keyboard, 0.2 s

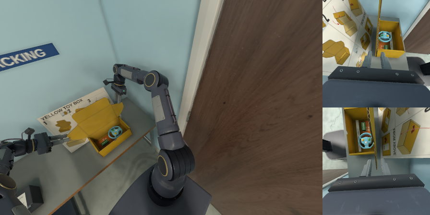R -310 591 579, -27 92 -28, -73 0 69, 27. L -564 635 312, 55 60 58, 72 1 -69, 26. Base. Camera 827, 0 75 66, 100 0 0

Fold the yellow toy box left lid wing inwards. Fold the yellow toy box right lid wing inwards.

R> a4 f16 s5 x27 L> d12 f11 w12 x26
